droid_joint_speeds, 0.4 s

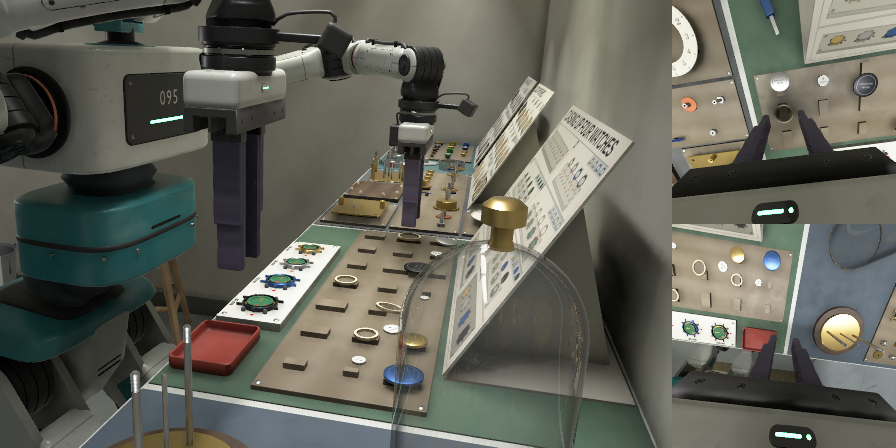R joints 126 60 -105 103 -69 102 -142, 419 -317 143, 0 0 -100, 8 -100 0, 29. L joints 111 47 -106 97 104 -88 52, 477 246 49, 0 0 -100, 8 -100 0, 52. Torso joints 268. Base. Camera 675 -837 332, -29 92 -27, 95 31 4

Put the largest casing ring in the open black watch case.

[0.00, 0.00, 0.00, 0.00, 0.00, 0.00, 0.00, 0.77, -0.11, 0.01, -0.03, 0.03, -0.09, 0.11, 0.02, 0.59, 0.000, 0.000, 0.000, 0.000]
